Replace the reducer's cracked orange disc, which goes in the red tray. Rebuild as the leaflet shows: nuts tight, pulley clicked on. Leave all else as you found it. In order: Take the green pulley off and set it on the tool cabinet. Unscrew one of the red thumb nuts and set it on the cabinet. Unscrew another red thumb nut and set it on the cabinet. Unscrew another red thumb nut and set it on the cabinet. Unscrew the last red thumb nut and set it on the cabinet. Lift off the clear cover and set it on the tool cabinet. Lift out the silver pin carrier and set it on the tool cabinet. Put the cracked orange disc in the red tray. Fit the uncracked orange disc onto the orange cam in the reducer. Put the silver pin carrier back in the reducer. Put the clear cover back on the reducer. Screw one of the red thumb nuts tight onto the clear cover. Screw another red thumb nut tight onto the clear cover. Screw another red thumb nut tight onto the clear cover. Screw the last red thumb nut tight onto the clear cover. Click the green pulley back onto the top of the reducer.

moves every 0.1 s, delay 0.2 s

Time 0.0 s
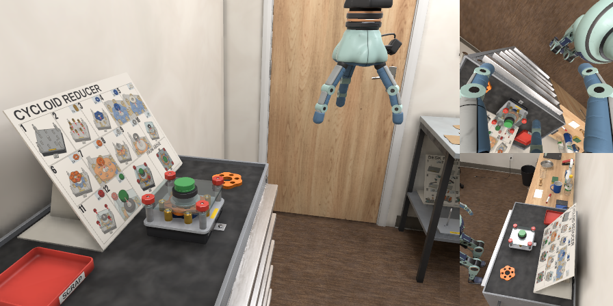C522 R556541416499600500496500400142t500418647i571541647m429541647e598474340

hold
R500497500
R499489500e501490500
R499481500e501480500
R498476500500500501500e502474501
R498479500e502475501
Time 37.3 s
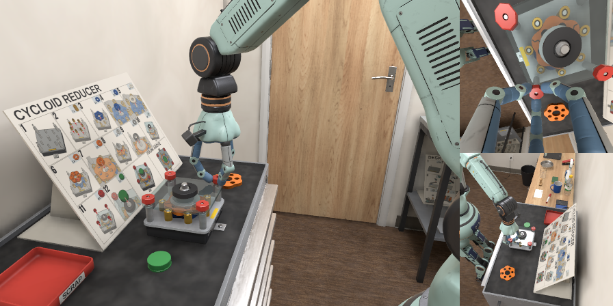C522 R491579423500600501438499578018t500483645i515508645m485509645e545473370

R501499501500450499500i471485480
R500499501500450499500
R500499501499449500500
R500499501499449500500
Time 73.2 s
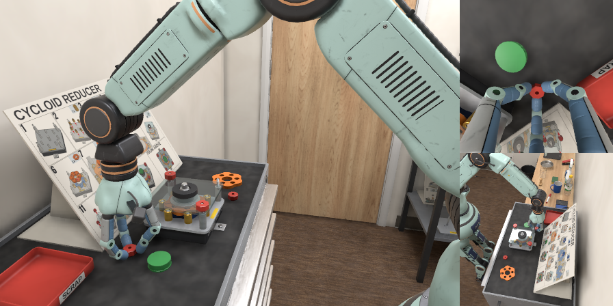C522 R451598387500600500400500498019t500483646i517508646m487509645e519488363

Rt500498500i502501500m498501500
Rt500496500i503502500m497502500
Ri503502500m497502500
Rt500497500
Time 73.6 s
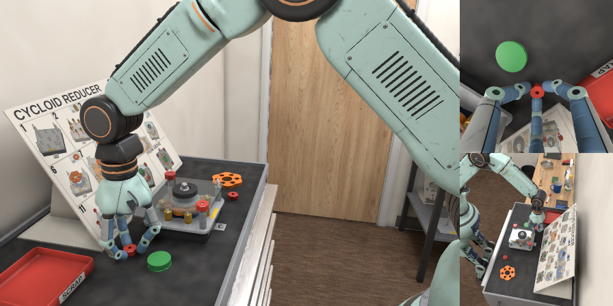C522 R451598387500600500400500498024t500480646i519510646m485510645e519488363

Rt500497500m497501500
Ri501501500m497501501
Rt500498500i501501500m496501501
R500499500i501501500
Rm498501501
R500499500t500499500i500501500
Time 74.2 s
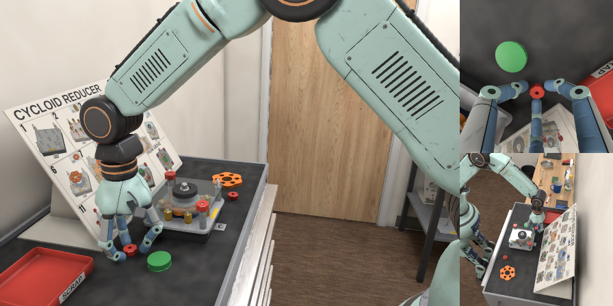C522 R451598387500600500400500498033t500476646i522512646m479512646e519488363

R500492500500501500500
R500481501500502500500
R501468505500510500500
R503457510500524500500
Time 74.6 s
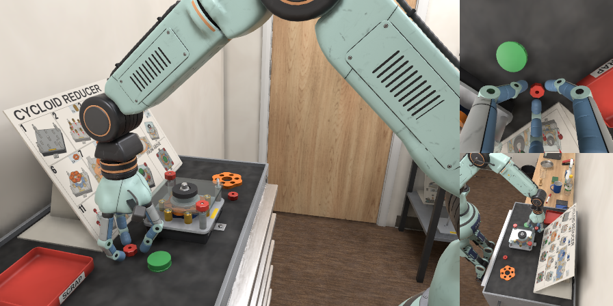C522 R451596387500600500400500499034t500475646i522512646m478513647e521486362

R504455513500533500500
R504462514500534500500
R504476514500532499500
R504487514500532499500
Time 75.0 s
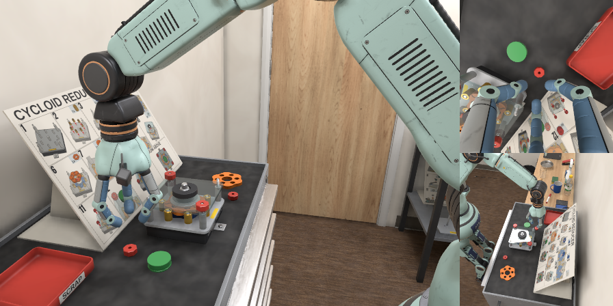C522 R452578392499600500406499535034t500475646i522513646m478513647e527481362

R505496516500537500500
R506499518501544500500
R506499520501548500500
R506499520500550500500
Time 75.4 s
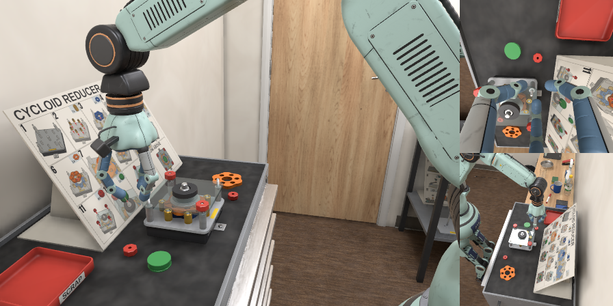C522 R455573399500600500445500583034t500475646i522513646m478513647e529480364

R506499521500550500500
R506499521500550500500
R507498521500551500500
R507499520501550500500
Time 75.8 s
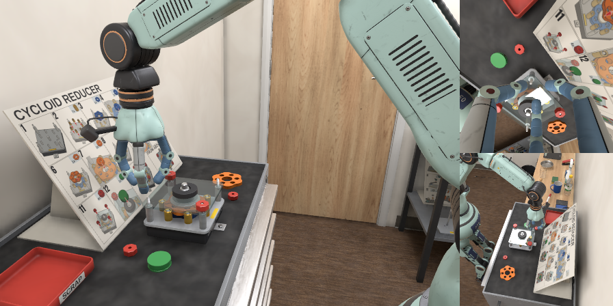C522 R457572409500600500516500599034t500475646i522513646m478513647e529481368

R506499520501550500500
R506499520500550500500
R507499520500550500500
R506499521501550499500
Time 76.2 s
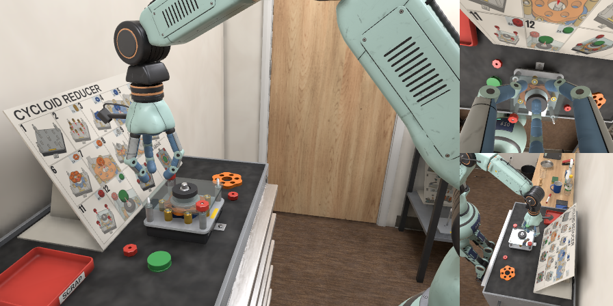C522 R460572416499600500573501568034t500475646i522513646m478513647e530482372

R506499521501549499500
R506500519500546500500
R505506516500540500500
R504515511501528500500
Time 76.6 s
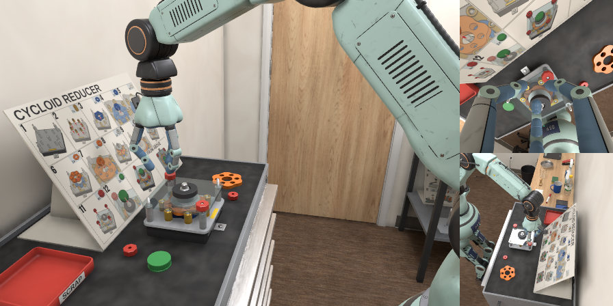C522 R463571425500600500600500501034t500475646i522513646m478513647e530484376

R502519506501515500500
R501517502500506500500
R500511500
hold
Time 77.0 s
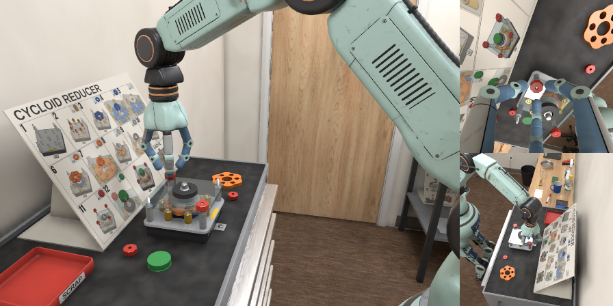C522 R464578429500600500594500465034t500475646i522513646m478513647e528486379

R500501499
hold
R500500500
Rt500504500i496498500m504497500
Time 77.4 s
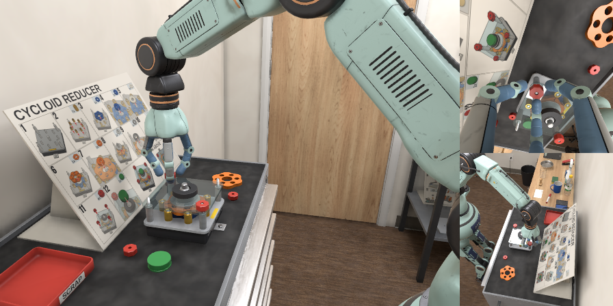C522 R464580429500600500594500466034t500475646i522513646m478513647e528487379

hold
Rt500504500m504497500
Rt500504500i496498500m504498500
Rt500504500i497498500m503498500
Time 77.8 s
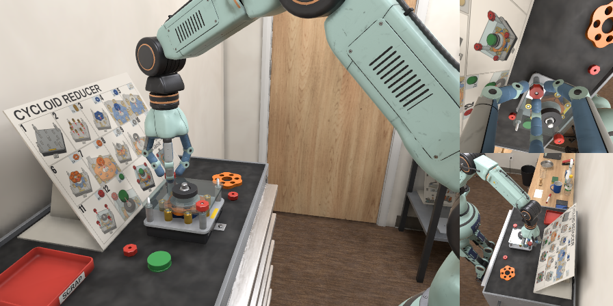C522 R464580429500600500594500466027t500478646i518511646m482510647e528487379

Rt500502500i497498499m504498499
Rt500509496i487492493m514492492
Rt500517491i478487486m523487485
Rt500520489i474485483m526485482
Ri475486483
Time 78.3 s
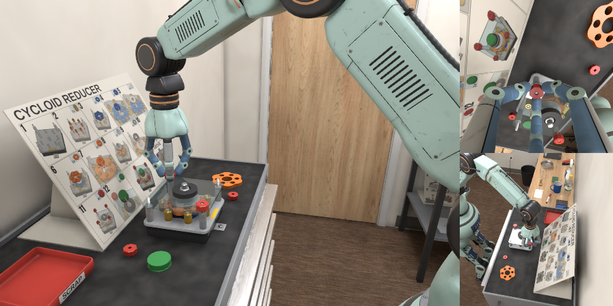C522 R464580429500600500594500466019t500482645i515508645m485508646e528487379

R500499500500488500500m526485482
R500499500500467500500t500519489i475487483m527485481
R500499500500452500500t500520489
R500499500500446500500t500521488i473486481m529484479
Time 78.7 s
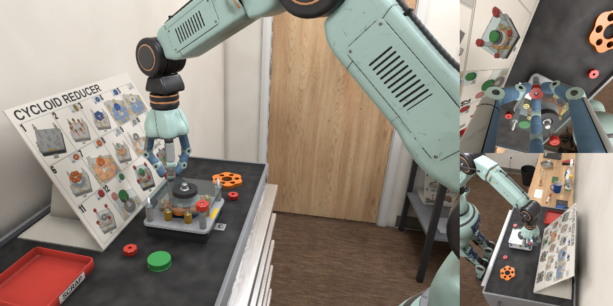C522 R464580429500600500599500487018t500483645i515508645m485508646e528487379

R500499500500447500500
R500499500500446500500
R501499500500447500500
R501499500499447500500
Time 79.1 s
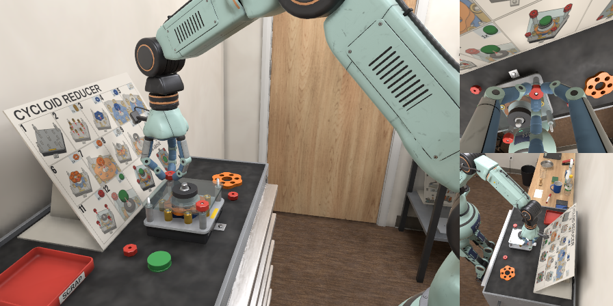C522 R464580429500600500578500563018t500483645i515508645m485508646e528487379

R501499500499446500500
R501499500499446500500
R501499500500446500500
R501499500500447500500
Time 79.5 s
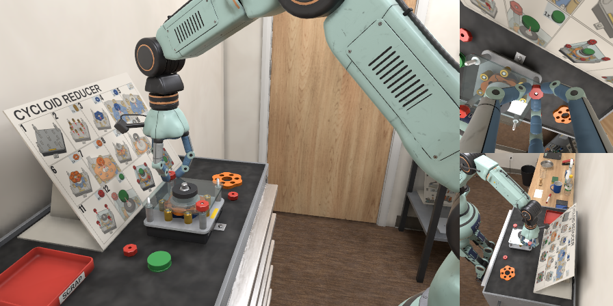C522 R464580429500600500509500600018t500483645i515508645m485508646e528487379

R501499500499446500500
R500499500499446500500
R500499500500446500500
R501499500500446500500
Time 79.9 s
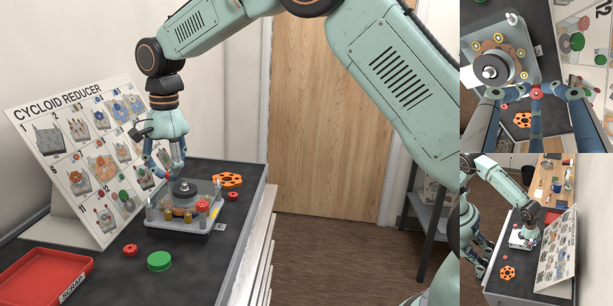C522 R464580429500600500428500569018t500483645i515508645m485508646e528487379

R500499501499446500500
R500499501499446499500
R500499500500445500500
R500499500500446500500
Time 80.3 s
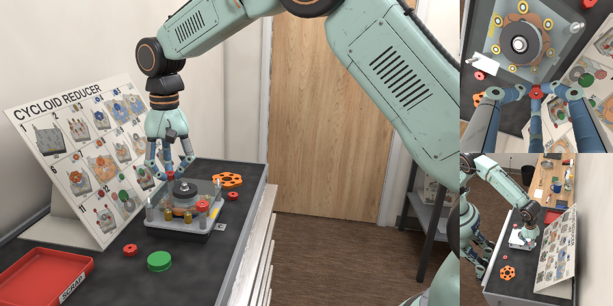C522 R464580429500600500400500506018t500483645i515508645m485508646e528487379

R500499500500446500500
R500499500500446500500
R500499500499446500500
R500499500499447499500
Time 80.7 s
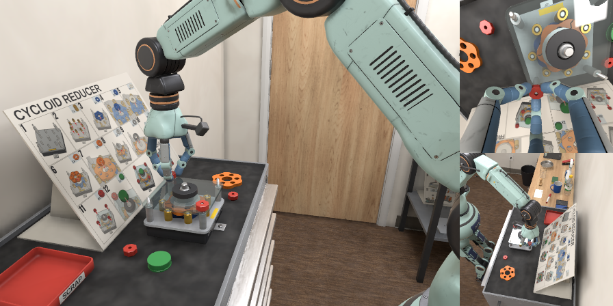C522 R464580429500600500427500431018t500483645i515508645m485508646e528486378

R500499500500446500500
R500499500500446500500
R500499500500446500500
R500499500500446500500
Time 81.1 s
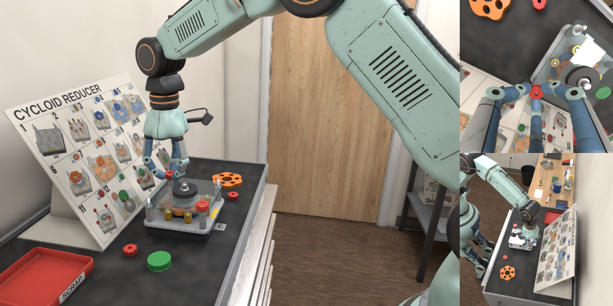C522 R464580429500600500509500400018t500483645i515508645m485508646e528487379

R500499500500459500500
R500499500500480500500i472487481
hold
hold
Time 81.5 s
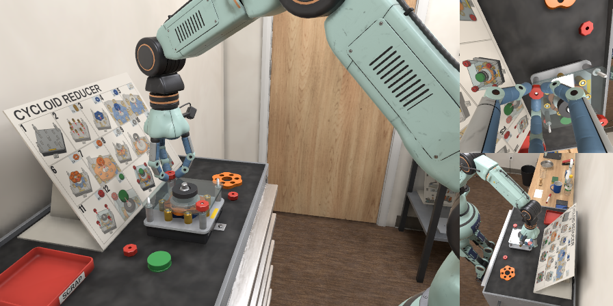C522 R464580429500600500554500416018t500483645i515508645m485508646e528487379

R500499500500500500500
hold
Rt500511495i485493492m516491491
R500499500500502500500t500499500i499500500m501500500
R500499500500508500500t500498500i502501500m498501500
R500500500500518500500t500496500i503502500m497502500
R500500500501531500500t500496500i503502500m497501500
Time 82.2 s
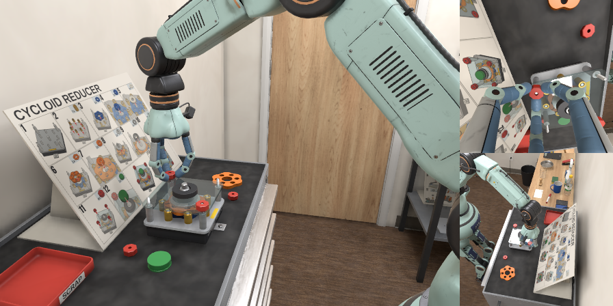C522 R464579429500600500552500414021t500481646i516509646m484509646e528487379

R500500500501544500500t500498500i502502500m498501500
R500500499500553500500
R500500499500555500500t500499500i502501500m498501500
R500500500500557500500t500498501i502501500m498502500
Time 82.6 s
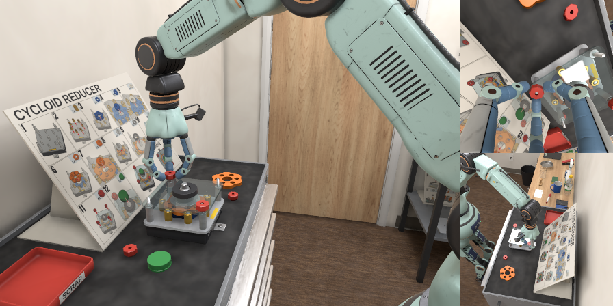C522 R464579429500600500492500400028t500478645i519511646m481511646e528486378

R500500500500555500500m498502500
R500500500500555500500t500498501i502501500
R500500500500556500500
R500500500500555500500m499500500
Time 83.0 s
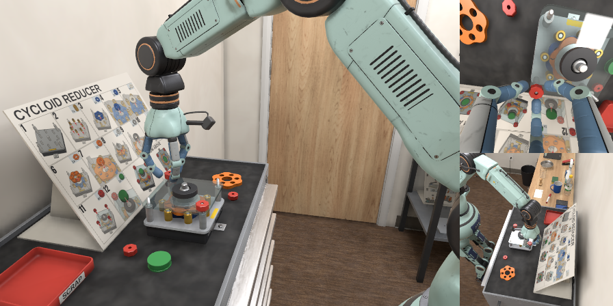C522 R464579429500600500420500440033t500476646i521512646m479513646e528486378

R500500500500555500500t500499500
R500500500501556500500
R500500500501557500500
R500499500500555500500
